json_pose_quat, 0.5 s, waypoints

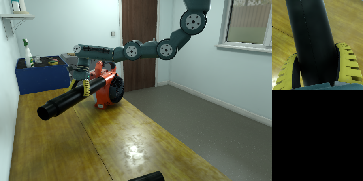R 351 449 221, -29 33 -90, 75 67 0, 76. Camera -619 629 584, 82 -46 -34, -49 -87 0
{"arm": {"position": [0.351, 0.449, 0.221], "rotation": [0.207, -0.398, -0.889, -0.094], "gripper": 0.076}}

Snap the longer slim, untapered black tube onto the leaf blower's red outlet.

{"arm": {"position": [0.350, 0.451, 0.220], "rotation": [0.207, -0.402, -0.887, -0.095], "gripper": 0.091}}
